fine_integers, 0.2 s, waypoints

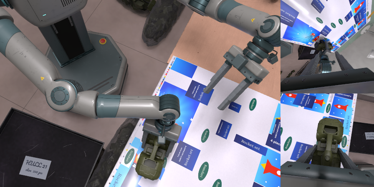R 756 43 63, 24 -29 -92, -81 -59 -2, 89. L 747 268 296, 16 -71 -69, 94 -11 33, 69. Camera 852 -89 1037, -31 20 -93, 54 84 0
75642,4278,6280,26183,-13317,5329,8896,74707,26818,29595,18726,14582,-4371,6931

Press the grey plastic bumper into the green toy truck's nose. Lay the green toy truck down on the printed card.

75463,4139,2941,26189,-12833,5444,7899,74672,26812,29564,18678,14584,-4352,6931
